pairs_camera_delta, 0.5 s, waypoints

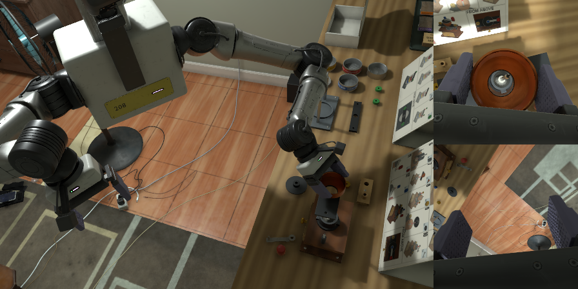R -224 118 735, 38 64 67, -84 54 -4, 94. L 321 107 1046, 64 76 12, -68 63 -37, 74. Camera 1202, -14 -61 -78

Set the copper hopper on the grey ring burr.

R: position x=+0 y=+0 z=+0 rotation rx=+0.0 ry=+0.0 rz=-0.1 | L: position x=+4 y=+18 z=-6 rotation rx=-0.3 ry=+0.1 rz=+0.0 grip=-10
